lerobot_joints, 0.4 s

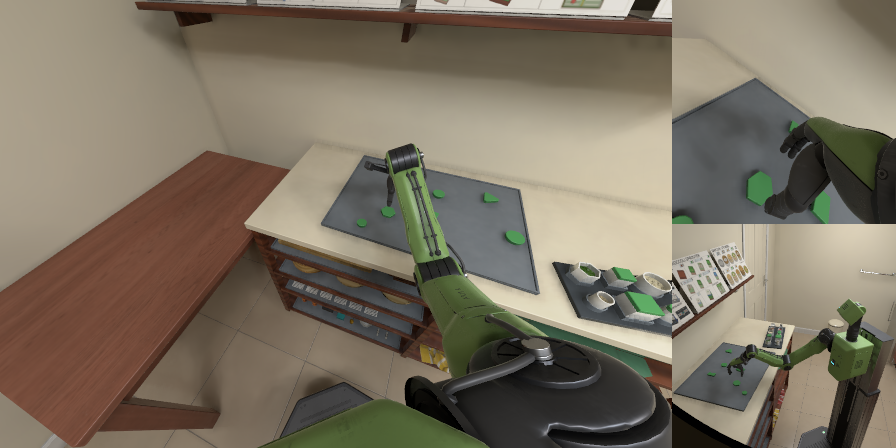R joints 37 24 89 -96 32, 612 -382 99, 0 -1 -100, 75 -66 0, 65, tips 15 7 125, 23 87 126, 6 86 125, -10 40 66. Torso joints 689. Base. Head -18 48. Camera 125 -25 592, 64 -21 -74, -31 -95 0
{"j1.pos": 36.6, "j2.pos": 24.1, "j3.pos": 89.0, "j4.pos": -95.6, "j5.pos": 32.1, "grip.pos": 68, "thumb_x.pos": 14.9, "thumb_y.pos": 6.8, "thumb_z.pos": 124.5, "index_x.pos": 23.4, "index_y.pos": 87.0, "index_z.pos": 125.8, "middle_x.pos": 6.3, "middle_y.pos": 86.4, "middle_z.pos": 125.3, "ring_x.pos": -9.9, "ring_y.pos": 40.4, "ring_z.pos": 66.1, "t1.pos": 688.9, "forward.pos": 0.0, "left.pos": 0.0, "turn_left.pos": 0.0, "pan.pos": -18.0, "tilt.pos": 48.1}

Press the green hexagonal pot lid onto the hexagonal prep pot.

{"j1.pos": 33.9, "j2.pos": 23.6, "j3.pos": 87.4, "j4.pos": -91.5, "j5.pos": 33.2, "grip.pos": 68, "thumb_x.pos": 15.0, "thumb_y.pos": 6.2, "thumb_z.pos": 124.4, "index_x.pos": 23.4, "index_y.pos": 86.9, "index_z.pos": 125.8, "middle_x.pos": 6.3, "middle_y.pos": 86.6, "middle_z.pos": 125.3, "ring_x.pos": -9.9, "ring_y.pos": 40.6, "ring_z.pos": 65.8, "t1.pos": 688.9, "forward.pos": 0.1, "left.pos": 0.0, "turn_left.pos": 0.0, "pan.pos": -17.9, "tilt.pos": 48.1}
